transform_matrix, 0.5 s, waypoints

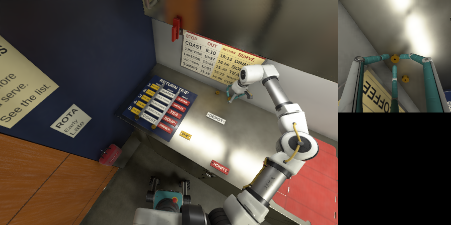R 763 -359 25, 16 -7 -98, -8 99 -8, 36, tips 0 -25 199, 20 12 199, -21 12 199. Base. Camera 215 -2 821, 45 5 -89, 10 -99 -1
matrix: -0.984 -0.076 0.160 0.763 -0.088 0.994 -0.071 -0.359 -0.154 -0.084 -0.985 0.025; gripper: 0.036; thumb: 0.000 -0.025 0.199; index: 0.020 0.012 0.199; middle: -0.021 0.012 0.199
base: 0.000 0.000 0.000

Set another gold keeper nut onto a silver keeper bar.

matrix: -0.984 -0.076 0.161 0.762 -0.088 0.994 -0.071 -0.359 -0.155 -0.084 -0.984 0.015; gripper: 0.034; thumb: 0.000 -0.023 0.199; index: 0.020 0.011 0.199; middle: -0.020 0.011 0.199
